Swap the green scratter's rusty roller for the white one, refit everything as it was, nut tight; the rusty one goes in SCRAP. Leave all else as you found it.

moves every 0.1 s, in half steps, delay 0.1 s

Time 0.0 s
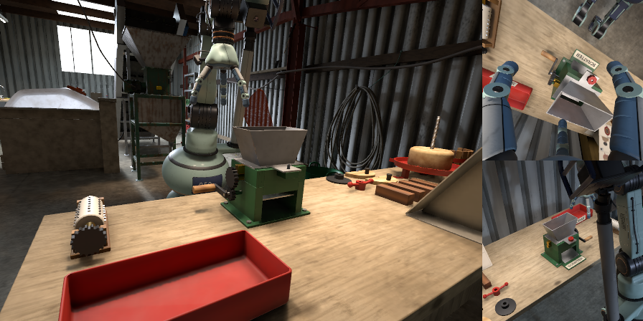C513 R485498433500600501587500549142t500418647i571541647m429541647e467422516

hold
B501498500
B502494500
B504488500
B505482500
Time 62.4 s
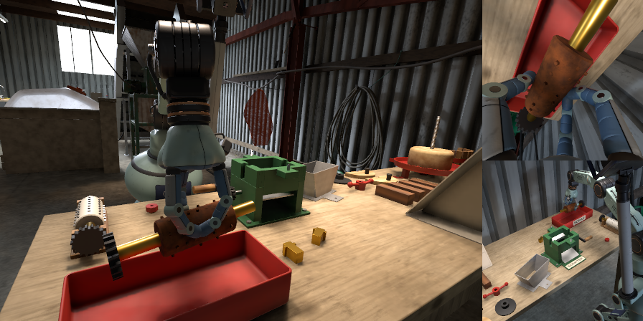C513 R485545331509598485552483416036t500447646i505512641m496512640e453472424

R500520498
R500506502
R500500502
hold
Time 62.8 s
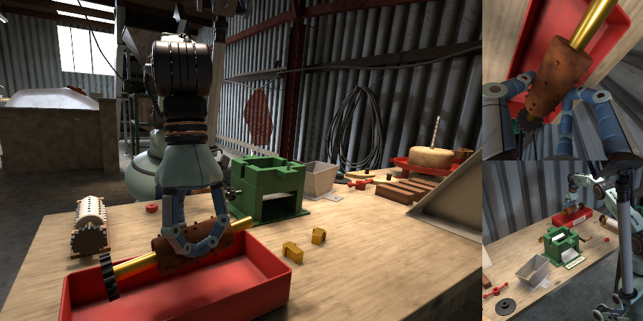C513 R485550330509598485551482416036t500447646i505512641m496512640e453476422

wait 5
R499494504
hold
hold
hold
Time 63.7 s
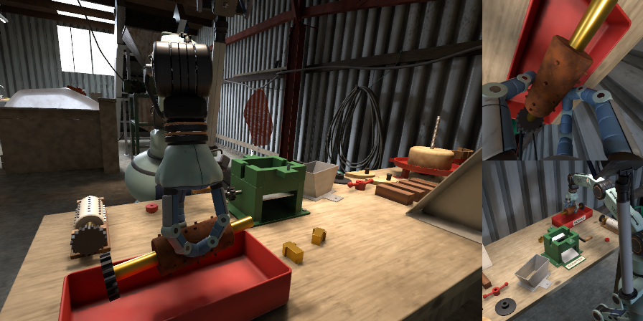C513 R484550331509598484551482416036t500447646i505512641m496512640e453475422

R507498503496502509500
R513502504493504516500
R513510504493504514500
R507522503494504509500
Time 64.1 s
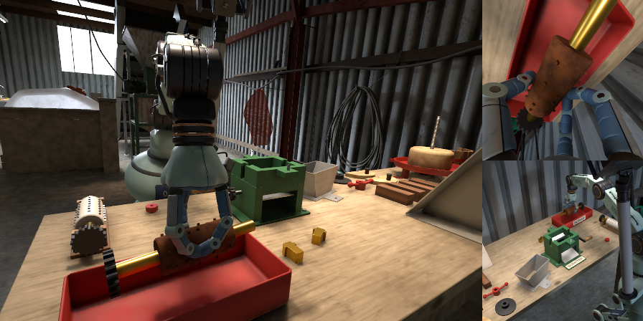C513 R486551331504598482551482416036t500447646i505512641m496512640e455475423

R500536502
R501546504500500502500
R500546502
R500540502
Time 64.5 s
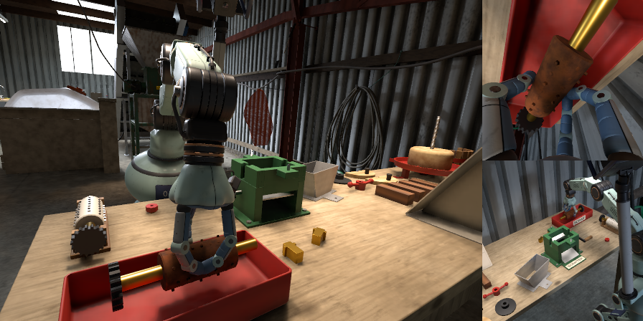C513 R486559331499598479551482416036t500447646i505512641m496512640e458477423

R500528502
R500516502
R500504502
hold
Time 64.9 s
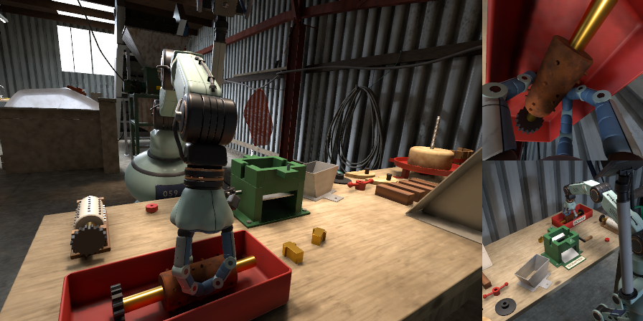C513 R486567331499598479551482416036t500447646i505512641m496512640e458480422

hold
R498498500
R498504500
R500508500
R500496500
hold
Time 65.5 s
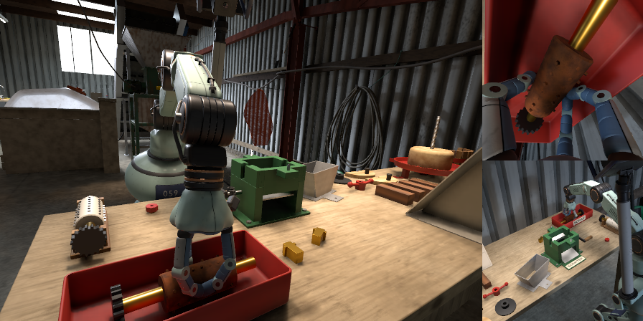C513 R486567331499598479551482416037t500447646i505512641m496512640e458480422

R500496500m525476472
hold
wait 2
R500500502t500519498i494488496m505488497
Rt500480499i521504506m478503506
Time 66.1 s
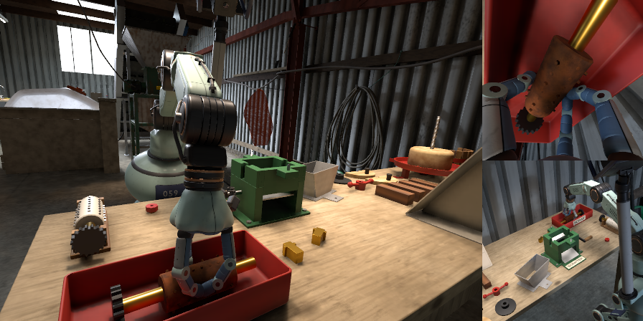C513 R486567331499598479551482416037t500447646i505512641m496512640e458480422

R500500500500500500500t500476497i521504505
R500498500t500473494i524499504m477501504
R500502500t500489498i520504502m480506502
Rt500505502i509504501m491505501
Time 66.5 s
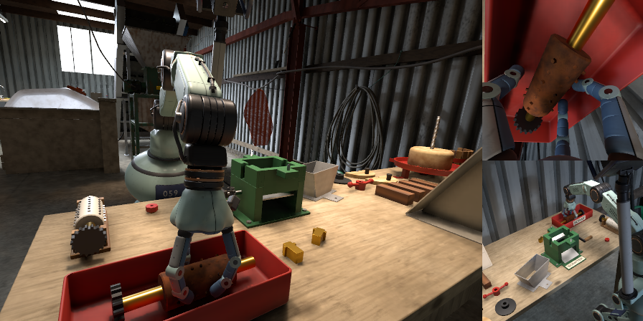C513 R486567331499598479551482416071t500424644i524513646m476513646e458480422

Rt500515505i502505500m498504500
Rt500514504i497502500m503501500
Rt500506502i496500500m503500500
Rt500500499
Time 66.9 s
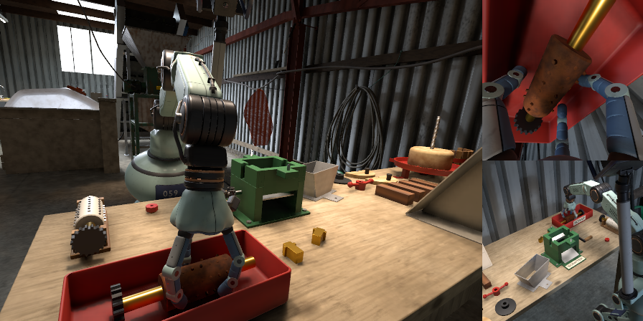C513 R486567331499598479551482416077t500434647i532517647m468518647e458480422

Rt500498499
hold
Rt500499500
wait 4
R500478500
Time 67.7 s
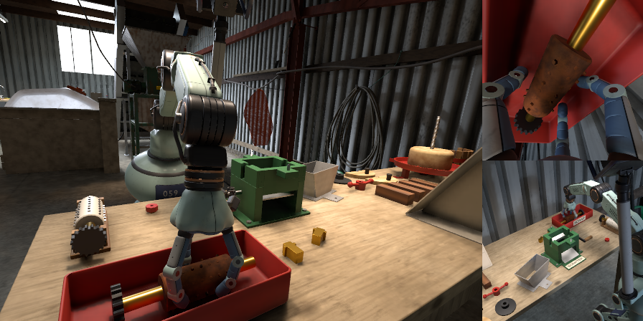C513 R486567331499598479551482416074t500433647i529516647m470517647e458480422

R500456500
R500446500
R498448500
R495456503500496500500
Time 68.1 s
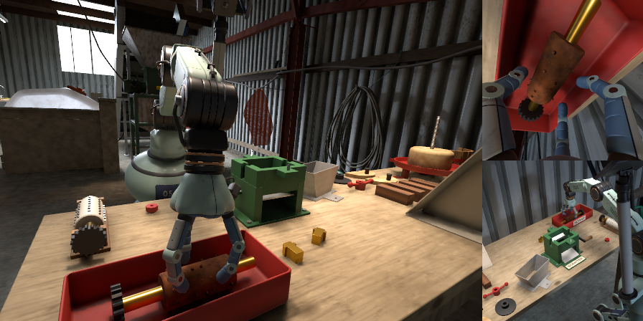C513 R487559331499598478551482416074t500433647i529517647m470517647e458477423

R489462508502492502500
R474464522503482505500
R456466535504470507500
R440466547505462507500
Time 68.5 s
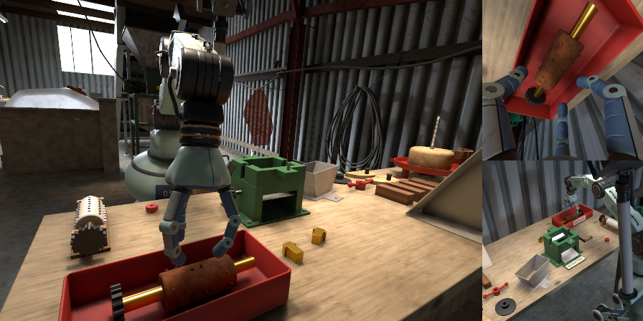C513 R484551333499598480557484420074t500433647i529517647m470517647e456470426

R431470552508456509500
R429476555508452509500
R431480554508452509500
R429482555508454509500
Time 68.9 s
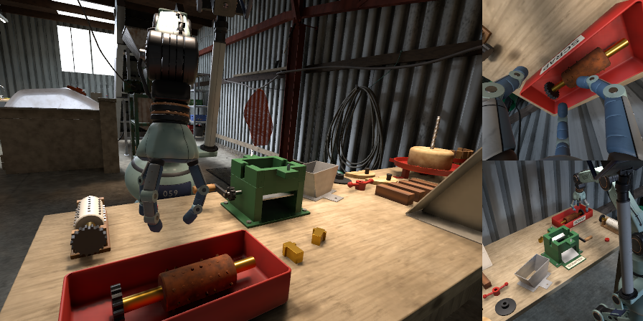C513 R469544344500599483581490442074t500433647i529517647m470517647e449455434

R429486555508454509500
R431488554507452507500
R429490555509452506500
R427492555509452506500
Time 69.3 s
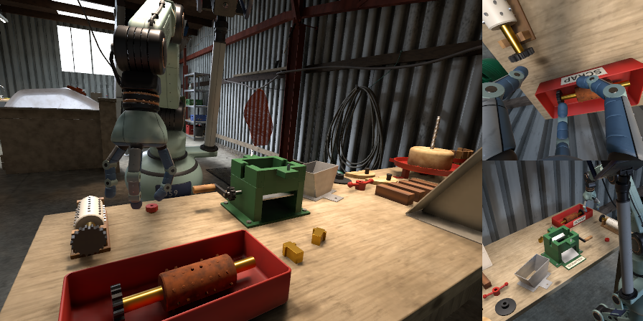C513 R454541357500599488596497474074t500433647i529517647m470517647e442444443

R428494557507450507500
R429496555507452505500
R429500555507452505500
R431504554507452503500
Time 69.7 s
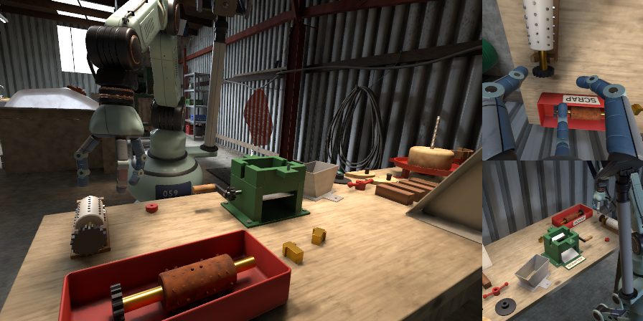C513 R438539369500600494599501510074t500433647i529517647m470517647e437437450

R433508552509454502500
R443514544507460503500
R456520535505468503500
R472526524504480501500
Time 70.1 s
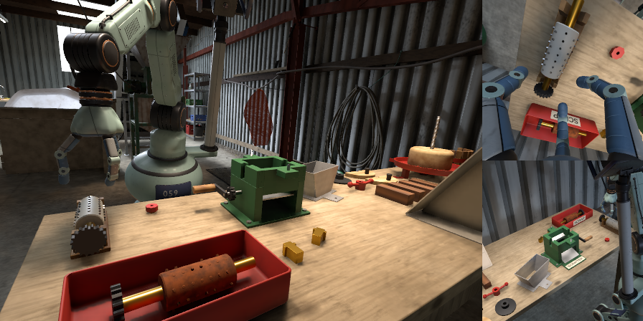C513 R424541380500600498590500543074t500433647i529517647m470517647e432434455

R484530511502490502500
R495528503
R498522500
R500514500500500500500
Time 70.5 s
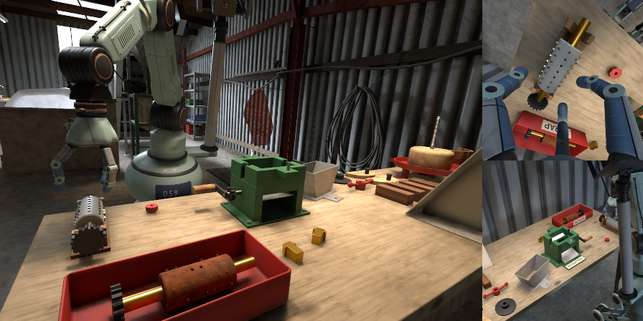C513 R420547384500600500586500552074t500433647i529517647m470517647e431434454

hold
hold
hold
hold
R504518501500502500500
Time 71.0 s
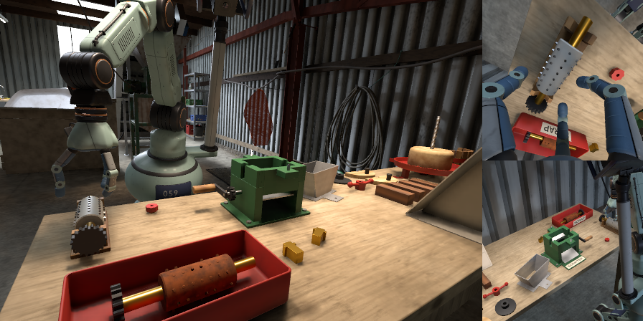C513 R420549384500600500586500552074t500433647i529517647m470517647e431435453

R507536503500504500500
R505544503
R502544502500502500500
R500542500
